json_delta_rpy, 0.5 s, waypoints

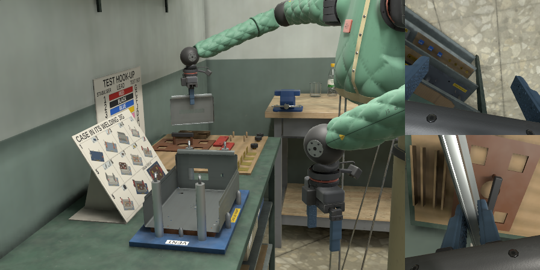R 559 -757 208, 0 0 -100, 2 100 0, 15. L 453 455 102, 0 0 -100, 0 100 0, 110. Base. Camera 871 1358 583, -16 -96 -24, -98 18 -4

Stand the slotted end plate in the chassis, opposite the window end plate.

{"right": {"position": {"x": 35.0, "y": 192.2, "z": 45.8}, "rotation": {"roll": -0.1, "pitch": 0.1, "yaw": 31.5}, "grip": 0.00}, "left": {"position": {"x": -0.2, "y": 0.4, "z": -0.1}, "rotation": {"roll": -0.1, "pitch": -0.1, "yaw": 0.0}}}
